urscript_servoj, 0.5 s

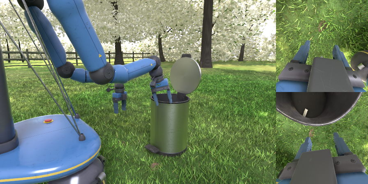R joints -7 20 82 -9 -88 -33, 609 -181 358, 26 -12 -96, 60 -76 26, 66. L joints -11 15 71 0 -86 -62, 516 128 251, 0 0 -100, -96 -29 0, 68. Torso joints 209. Camera -70 -820 610, 60 77 -21, 79 -62 0
servoj([-0.1287, 0.3445, 1.4307, -0.1512, -1.5296, -0.5731]) # right
rq_move(76) # right
servoj([-0.1978, 0.2641, 1.2387, 0.0031, -1.5014, -1.0806]) # left
rq_move(71) # left
set_torso([0.209])

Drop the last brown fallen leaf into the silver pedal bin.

servoj([-0.0277, 0.2777, 1.2202, -0.0158, -1.4769, -0.3724]) # right
servoj([-0.2040, 0.2880, 1.1681, 0.0049, -1.4545, -1.1791]) # left
